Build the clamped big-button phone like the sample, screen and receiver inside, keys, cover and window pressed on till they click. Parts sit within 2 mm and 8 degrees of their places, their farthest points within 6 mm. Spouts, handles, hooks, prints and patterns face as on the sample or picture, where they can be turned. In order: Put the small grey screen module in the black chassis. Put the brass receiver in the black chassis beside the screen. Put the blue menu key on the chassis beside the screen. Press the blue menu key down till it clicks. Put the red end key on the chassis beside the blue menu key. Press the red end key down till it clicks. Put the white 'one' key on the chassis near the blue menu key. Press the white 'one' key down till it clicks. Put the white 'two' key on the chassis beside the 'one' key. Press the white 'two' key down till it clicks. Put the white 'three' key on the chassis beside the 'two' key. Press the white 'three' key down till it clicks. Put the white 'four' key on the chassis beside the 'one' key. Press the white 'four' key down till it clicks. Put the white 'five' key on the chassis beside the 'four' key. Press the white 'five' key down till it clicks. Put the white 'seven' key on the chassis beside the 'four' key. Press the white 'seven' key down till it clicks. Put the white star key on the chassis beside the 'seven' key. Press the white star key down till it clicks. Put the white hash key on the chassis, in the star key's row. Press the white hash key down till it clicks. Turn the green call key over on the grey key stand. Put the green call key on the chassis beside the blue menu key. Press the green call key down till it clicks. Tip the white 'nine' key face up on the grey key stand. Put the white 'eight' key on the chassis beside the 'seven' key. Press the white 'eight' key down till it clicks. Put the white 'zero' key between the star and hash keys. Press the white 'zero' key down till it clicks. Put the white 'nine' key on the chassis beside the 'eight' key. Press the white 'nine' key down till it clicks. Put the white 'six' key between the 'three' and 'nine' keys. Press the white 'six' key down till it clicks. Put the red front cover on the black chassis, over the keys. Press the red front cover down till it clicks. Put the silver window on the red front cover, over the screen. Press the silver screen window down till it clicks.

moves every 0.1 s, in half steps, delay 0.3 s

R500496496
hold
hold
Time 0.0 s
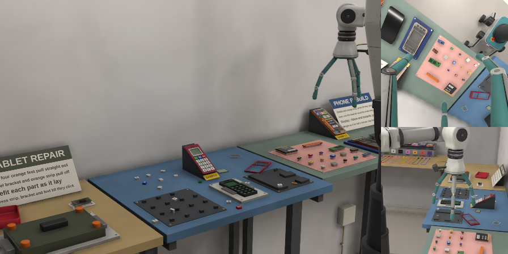C515 R630600710500600500421500438175t500404700i583548700m417548700e707530661

R498498498
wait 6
R500496496
hold
Re502506500
Re502514500
R498496498e502520500
Re502524502
Re502528502
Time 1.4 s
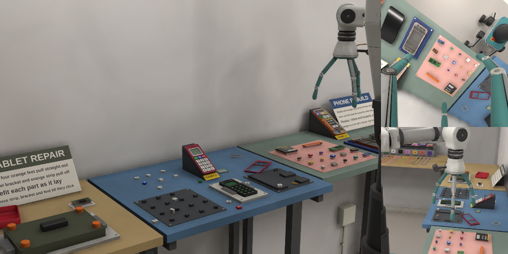C515 R630600710500600500421500438175t500404700i583548700m417548700e707530661

R500494496e502532502
Re500536502
Re500536504
Re500540504
Re497542506
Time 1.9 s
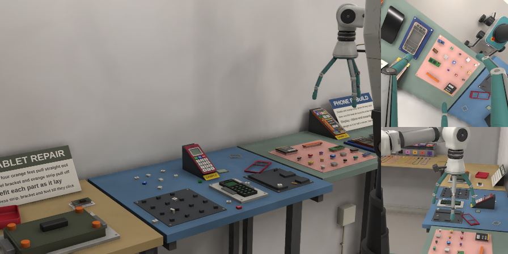C515 R630599710500600500421500438175t500404700i583548700m417548700e707536662

Re497542506
Re497542506
Re497542508
Re495544508
Re495544508
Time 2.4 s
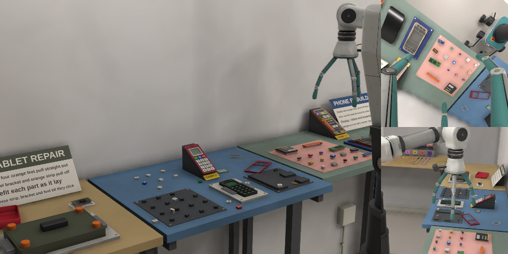C515 R630599710500600500422500438175t500404700i583548700m417548700e707542662

Re495542508
R498498496e495540510
Re493544509
Re493542509
Re493540509
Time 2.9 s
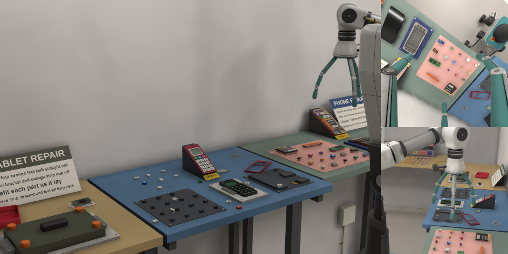C515 R630599710500600500421500438175t500404700i583548700m417548700e705551664

R500498498e495536510
Re495528508
R500500496
hold
hold
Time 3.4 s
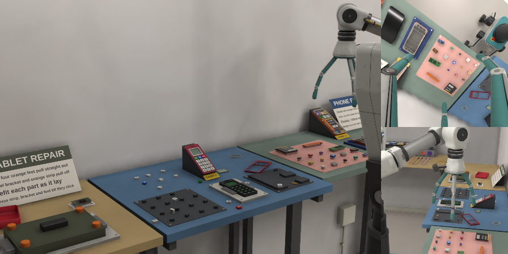C515 R630599710500600500421500438175t500404700i583548700m417548700e704559666

hold
R498500498
hold
hold
hold
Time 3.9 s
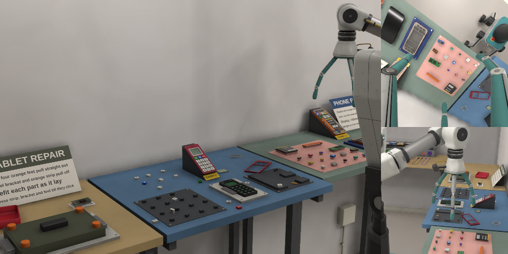C515 R630599710500600500421500438175t500404700i583548700m417548700e703561667

B500506500
B501519500
B502534500
B503548500
B504557500
B505561500
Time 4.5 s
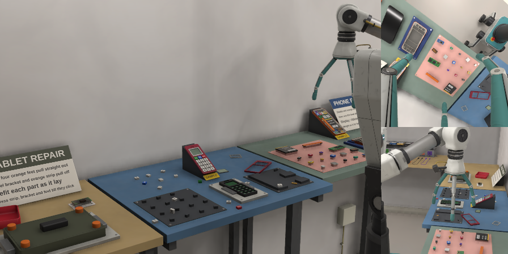C515 R629600710499600499421499438175t500404700i583548700m417548700e701561665

B504558500
B503551500
B503541500
B502528500
B501513500
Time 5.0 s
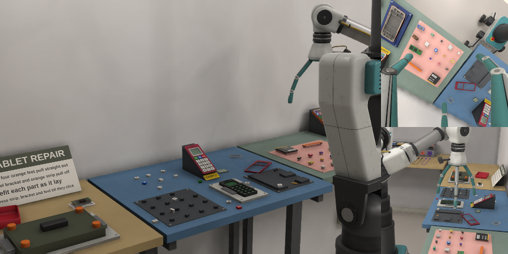C515 R602599691500600500422500438175t500404700i583548700m417548700e676561649

hold
hold
hold
hold
hold
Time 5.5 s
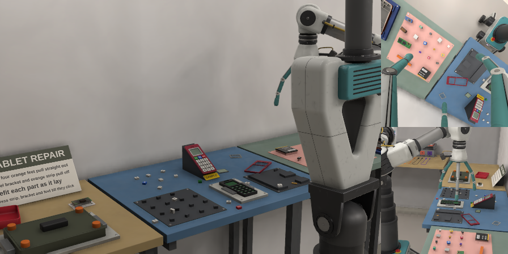C515 R592599684500600500421500438175t500404700i583548700m417548700e667561641

hold
hold
hold
hold
hold
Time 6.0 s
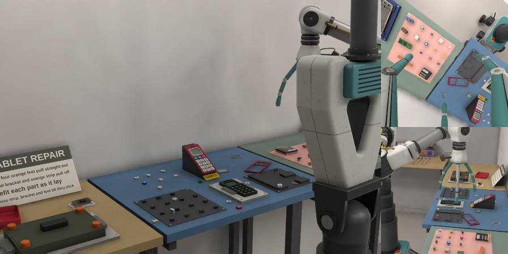C515 R593600685500600500422500438175t500404700i583548700m417548700e666561641

R492498495500494500500t500504500i496498500m504498500
R481496492500486500500t500510500i492495500m509495500e489496507
R461496490500470500500t500512500i490494500m510494500e483490512
R443496486500458500500t500511500i490495500m509495500e472484519
R430498482500448500500t500511500i490495500m509495500e461482524
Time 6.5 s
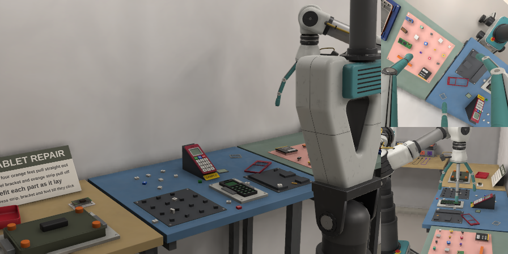C515 R592600685500600500422500437174t500406700i581547700m419547700e665561642

R422498481500442500500t500511500i491495500m509495500e457478525
R420496481500440500500t500511500i491494500m509495500e455476525
R420496481502438500500t500511500i491494500m509494500e455476523
R420496481502438502500t500511500i490494500m510494500e453478523
R418498481500438502500t500511500i490495500m510494500e449484523
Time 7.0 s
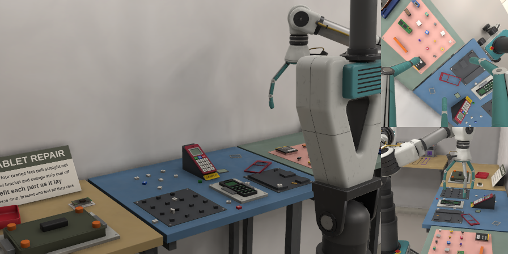C515 R582600683500600499442500419139t500424700i566538700m434538700e660558645

R420498481500440500500t500511500i490495500m510495500e445482522
R418496481500440500500t500511500i490494500m510495500e441484522
R418496481500438500500t500512500i490494500m510494500e441488520
R420498479500438502500t500512500i490494500m510494500e442486518
R420508481500438502500t500512489i490494492m510494494e444486516
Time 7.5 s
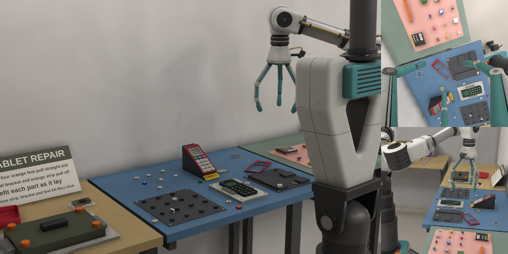C515 R566600679500600500480500402104t500442700i551530700m449529700e649554651

R420520481500438502500t500512477i490494482m510494483e444492514
R420544481502438500500t500512470i490494472m510494473
R418566481502440500500t500510479i491495476m509495475
R418586481502440500500t500502500i497498499m503498499
R420598479500440502500t500509495i489494496m512493496
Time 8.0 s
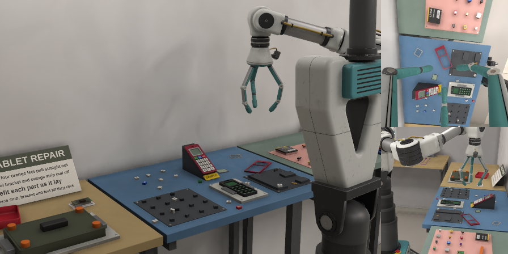C515 R549602676500600499526499404058t500465682i531518687m469518688e634551655

R420600481500438502500t500501497i498499496m502499495
R422604481500440502500t500505496i494496494m507496494
R428602482502444502500t500501501i500500498m500500497
R437604483502452500500t500498500i503502499m497502499e448542496
R455602487502466500500
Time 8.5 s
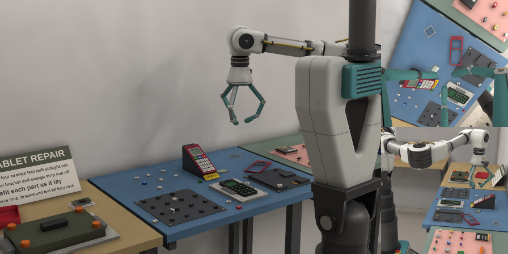C515 R534617673500600499560499420032t500477667i519511670m481511671e623557656

R473602491502480502500
R487600494502490502500t500499500
R496596496
R498576498
R500556498
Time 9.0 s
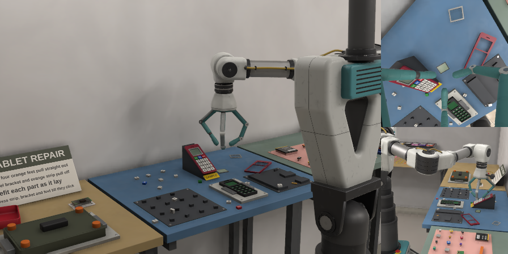C515 R523638670501600500581499442041t500473667i523513668m477513668e613566655

R500532498
hold
hold
hold
hold
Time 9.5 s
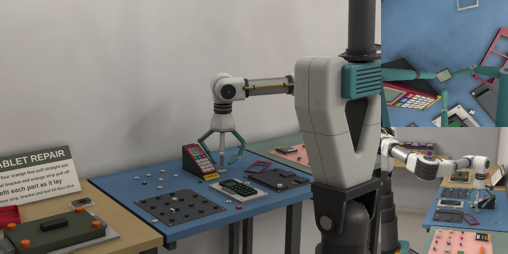C515 R522653670500600500582500443041t500473667i523514668m477514668e613573654

hold
hold
R499496494
R499494494
R499494494
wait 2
R500504496
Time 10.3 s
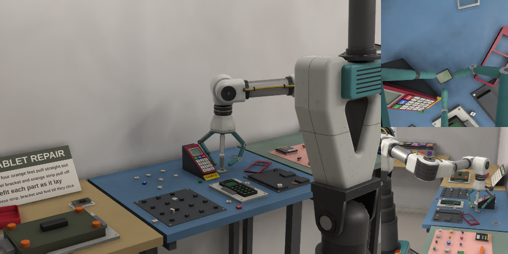C515 R522653670500600500582500443041t500473667i523514668m477514668e613573654

R502512496
R504518496
R504520498
R502516498
R502512498
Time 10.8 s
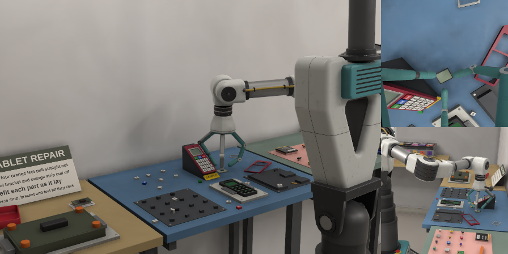C515 R522654670500600500582500443041t500473667i523514668m477514668e613573654

hold
hold
hold
Rt500505500i496497500m505497500
hold
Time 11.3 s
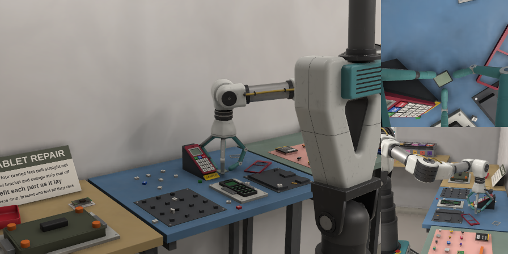C515 R523657670500600500582500443041t500473667i523514668m477514668e613575653

Rt500505500i496497500
Rt500505500i496498500m505497500
Rt500500501i496498500m500500499
Rt500501500i499500500m502499499
Rt500502498i497498498m504497497
Ri498499498m503498498
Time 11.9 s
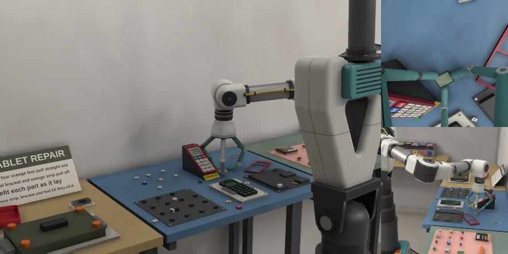C515 R523657670500600500582500443030t500479668i519511668m481511669e613575653

Rt500503499m504497499
Rm504497499
hold
hold
R498486498
R498472496500506498500
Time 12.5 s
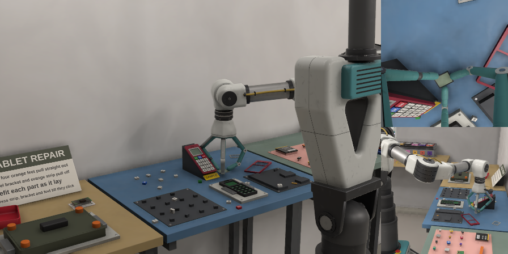C515 R523657670500600500582500443029t500479667i518510667m482511668e613575653

R499454488500522500500
R500442478500542500500
R504450466500570500500e512486503
R505466454498594500500e510494501
R506482446498612500500
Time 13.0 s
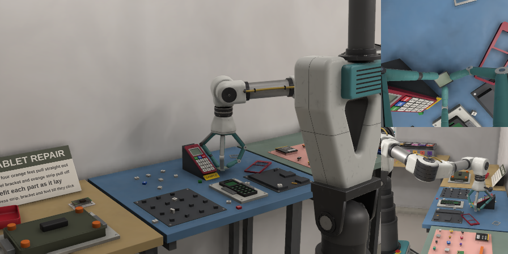C515 R523653669500600500579500438029t500479668i517510666m482511668e613574653

R504492442498620500500
R504496442500624498500t500503498i498499500m504496497
R504498442500624498500
R505498440500624498500
R505498440500624500500
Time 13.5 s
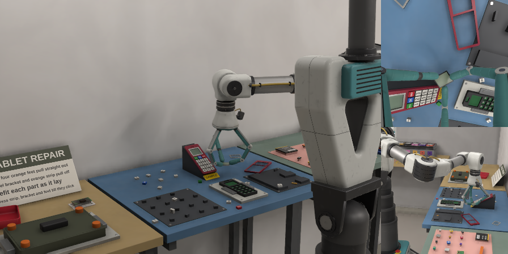C515 R524648660499600500524500403029t500479668i517510666m482511668e615573654

R505498440500626500500e507522493
R504496442498626500500
R504496442498626500500
R505498440498624500500
R505498440500624500500
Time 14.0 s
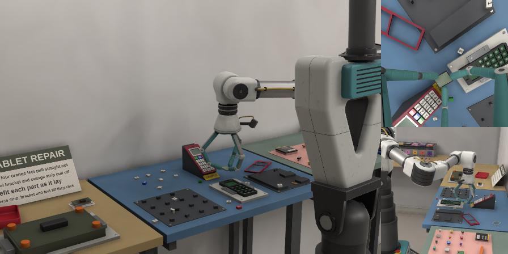C515 R525648649500600500443500418029t500479667i517510667m482511668e616578652

R505500440500624498500
R504502444500622498500
R506508446500616500500
R505516456500596500500e503530488
R502518466500570500500
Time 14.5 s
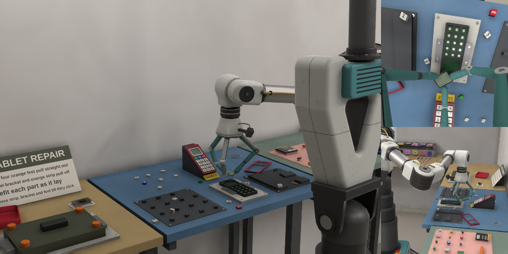C515 R526648638500600500401500488029t500478667i517510667m482511668e616584650

R500516480500542500500
R499508488
R501502494t500503499i499500500m503496498
hold
hold
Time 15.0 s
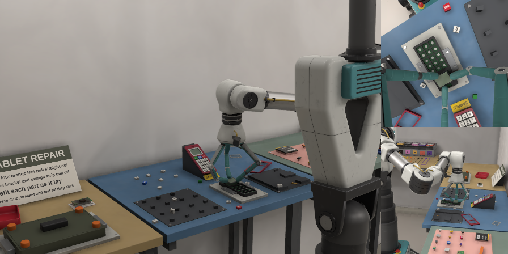C515 R526651631500600500409500541029t500478667i517510667m482511668e616590648

hold
R498500500500504500500
R496502502500508500500
R496504504500508500500
R496504502500506500500
R498504500
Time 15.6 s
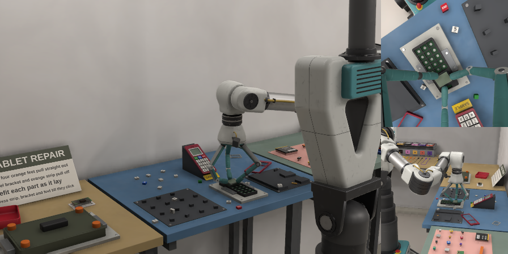C515 R527652631500600500410500543029t500478667i517510667m482511668e616590648

hold
hold
Rt500502499m502497498
Rt500501500m501499500
Rt500499500i501500500m499500500
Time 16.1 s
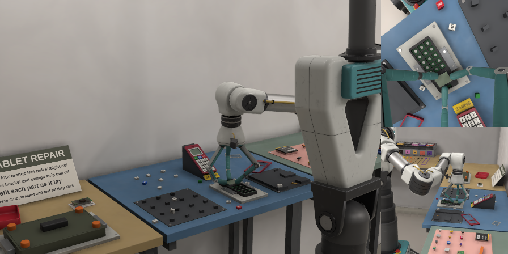C515 R526653631500600500412500547029t500478667i517510667m482511668e616591647

Rt500498500i502501500m499501500
Rt500497500m498501500
Rt500496500i505503500m496502500
Rm496502500
Rt500498500
hold
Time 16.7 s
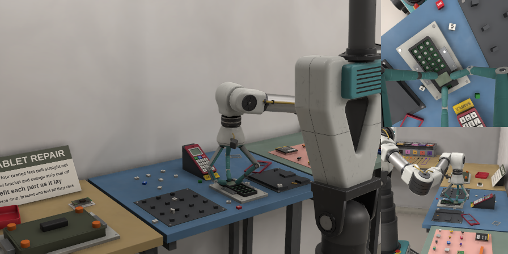C515 R526653631500600500412500547033t500476668i519511667m481512668e616591647

hold
R500496498
R502492498t500497500i503502500m498501500
R516482500500492500500
R536470500500482502500m498501500
R572452502499462506500
R599442501499448510500
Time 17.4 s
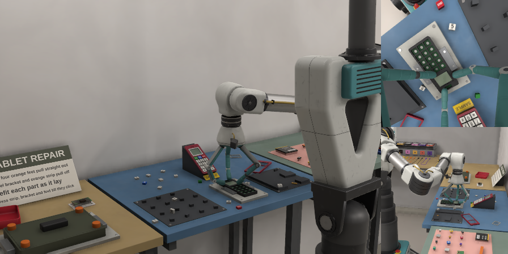C515 R526653632500600500412500547042t500473668i523513667m477514668e616591647

R584452501499454508500e607428512
R553470498e569422516
Re530422519
Re510424519
Re506422519
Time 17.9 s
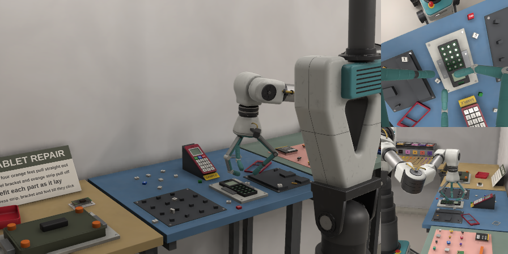C515 R539645632495600499403496525046t500470668i526515668m475515668e631584649

Re502422516
Re500424514
Re499424512
Re497424510
Re495426508
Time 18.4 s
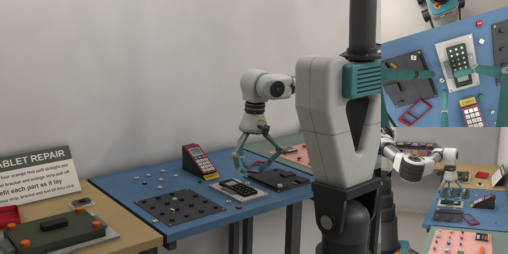C515 R541643632495600499402496520046t500470668i526515668m475515668e633565653

Re493426505
R508496499500496502500t500497505i502501505m497501505e502430500
R550492501500474504500t500492520i507504520m492504520e558446488
R596490503501450510500t500487530i511506530m489506530e622472467
R633490502501432512500t500487523i512507523m489507523
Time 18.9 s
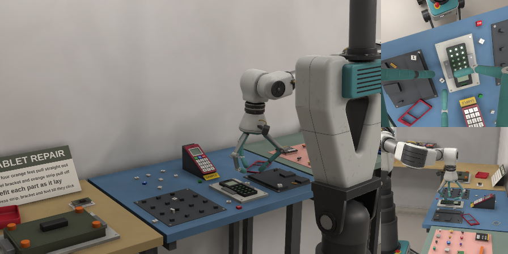C515 R541643632495600499402496520046t500470668i526515668m475515668e631554655

R638494503502428514500i508505512m492505512
R605498499503444510500t500495503i504502503m496502503
R563502499503464506500
R530502497502482502500
R514504498500488502500e528514483
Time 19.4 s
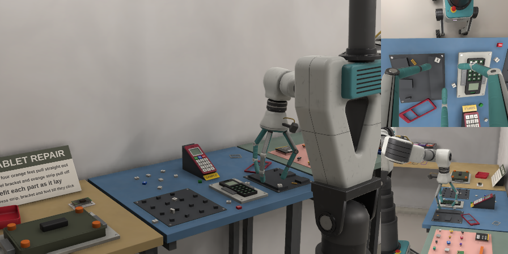C515 R560642634489599496402489485083t500453699i542524699m458524699e659548646

R507504495500490502500e524536485
R507504495500490502500e526558481
R512504499e531570475
R516502504e533560473
R516500504
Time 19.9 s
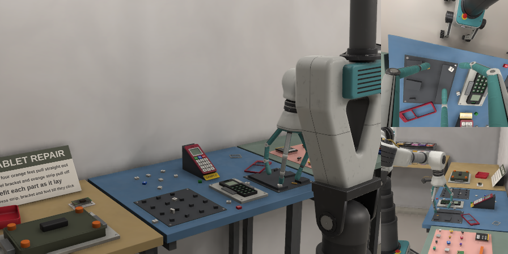C515 R566643633487599495405486472085t500451700i542524699m458524700e664551643

hold
hold
hold
hold
R498498498
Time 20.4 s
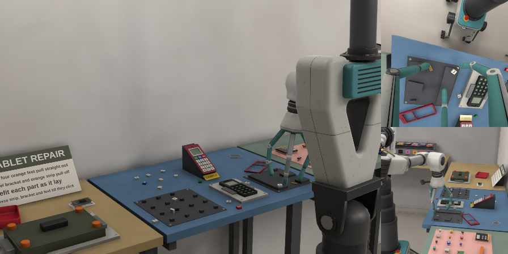C515 R569644634486599495406486470085t500451700i542524699m458524700e669561640

hold
R498500498
R498504496502498500500e505524492
R499510494e507546487
R501514494e508548485
R501512494
hold
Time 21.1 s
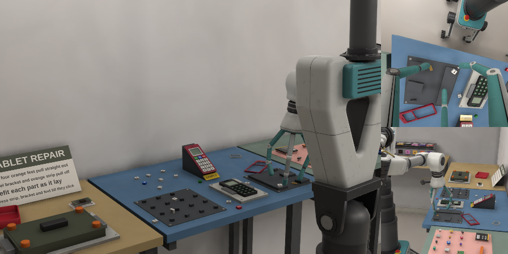C515 R568644634486599495406486469085t500451700i542524699m458524700e669562640

hold
R494500499
R490500503
R481498508
R475498511
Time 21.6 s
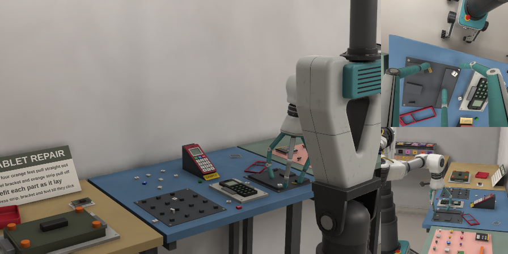C515 R568646634486599496406486469085t500451700i542524699m458524700e669568638

R475498511
R477498510
hold
R492496501
R498490498
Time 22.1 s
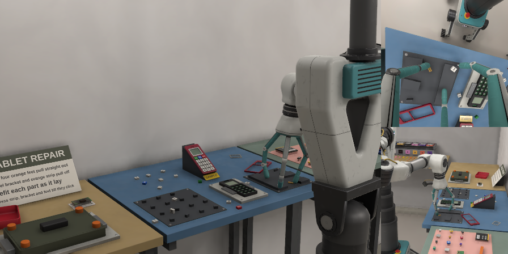C515 R565647636487599495406486469085t500451700i542524699m458524700e666570640

R502482496
R503478494
R502480496
hold
R500492498
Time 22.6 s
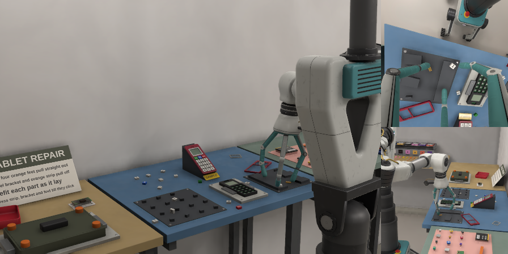C515 R564645636486599496406486469085t500451700i542524699m458524700e665571640

hold
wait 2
R502490498500498498500t500505500i496498500m504498500
R504484500502496496500t500511489i491495489m509495489
R508484505503490494500t500512482i490494484m510494483
R511490507505484492500t500512473i490494475m510494475
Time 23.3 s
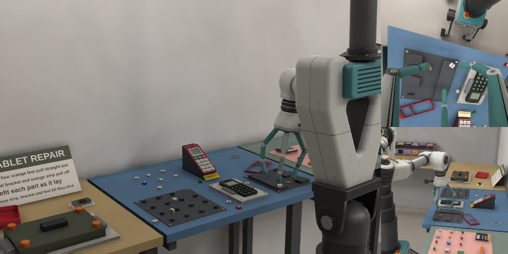C515 R564643636486599496406486469085t500451700i542524699m458524700e665570641

R515496510505480490500t500511478i490495478m510495478
R517500512505478490500t500511487i491495486m509495486
R517510512505476490500t500510496i492495494m508495494
R517524512505476490500t500506499m506496498
R517544512505478490500t500505499i495497499m505497499
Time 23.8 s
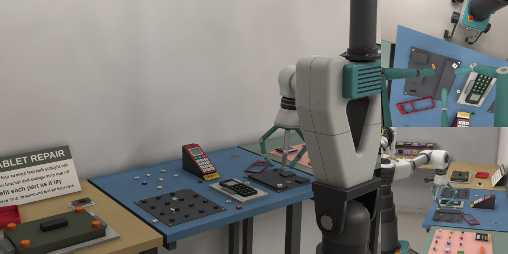C515 R566642637490599497408490462048t500470672i526515673m474515674e664569641

R517556512505478490500t500505500i495498500m505498500
R513554507503482490500i495498500m504498500
R510540505503486494500t500505498i494497497m506497497
R506524501502492496500t500501500i499499500m501499500
hold
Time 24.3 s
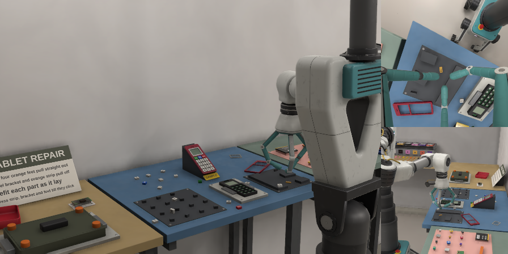C515 R570648641497600499415497448025t500481667i517510667m484509667e663571641

hold
hold
hold
R500504498
R500508498
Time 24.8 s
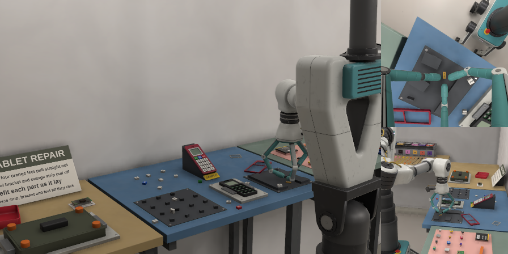C515 R571653642500600500418500442019t500484668i514508667m487508667e662573641

R500514498
R498514498
R498512498
R498508496
hold
hold
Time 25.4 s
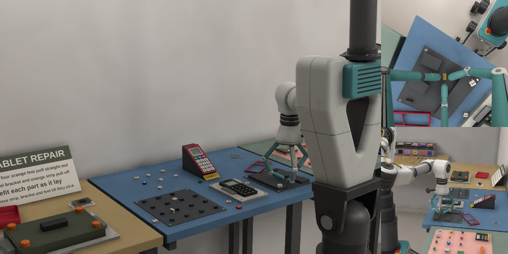C515 R571655642500600500418500442019t500484668i514508667m487508667e662574641

R500500498
Rt500503500i498499500m502499500
Rt500505500i496497500m504498500
Rt500505500
Rt500505500i496498500m504498500
Rt500505500i496498500m504497500
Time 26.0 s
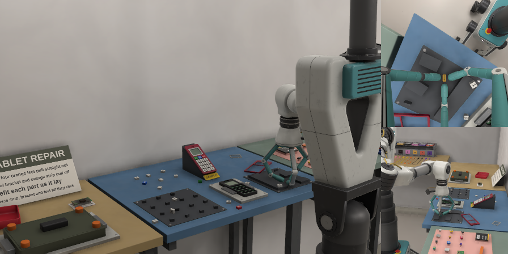C515 R571657642500600500418500442018t500485668i513508667m487508667e662575641

Rt500505500i496498500m504497500
Rt500499500i500499500m500499500
Rt500501498i498498498m502499498
hold
Rt500503499i497499498m502499499
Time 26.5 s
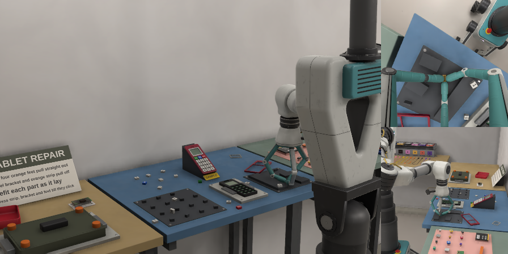C515 R571657642500600500418500442006t500492668i509505668m492505668e662574641

hold
hold
R498486498
R494474497500496500500
R474456495500484500500
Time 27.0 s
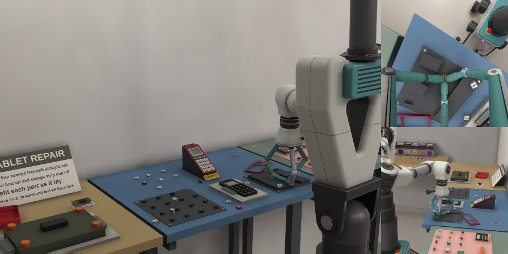C515 R571657642500600500418500442005t500492667i508506668m492504667e662574641

R449448490500468500500i499497499
R407454488500446500500
R373468484500426500500e378526545
R349482481500410500500e350530546
R339492480500402500500e339526539
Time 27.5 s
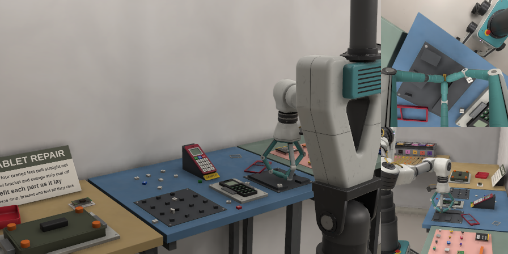C515 R568652641500600500422500437004t500492667i508506668m493504667e660574642

R339500480502400500500
R347508479502406500500
R377516483502424500500
R411518486500444500500
R449514492500468502500
